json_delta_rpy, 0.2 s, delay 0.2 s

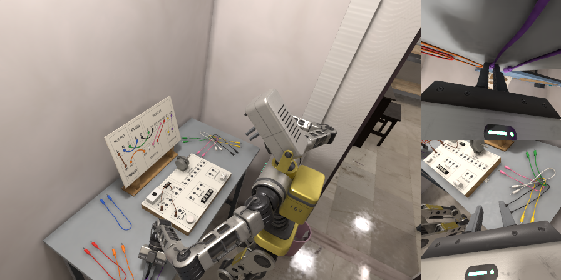R 307 -400 1018, 49 58 -66, 76 -65 0, 36. L 331 512 855, -21 76 -61, -96 -26 0, 10. Base. Camera 10 828 1960, 32 -71 -63, -86 -49 12

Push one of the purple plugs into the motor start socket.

{"left": {"position": {"x": 0.4, "y": -2.7, "z": 17.9}, "rotation": {"roll": -0.2, "pitch": -0.2, "yaw": 0.2}, "grip": 0.00}}
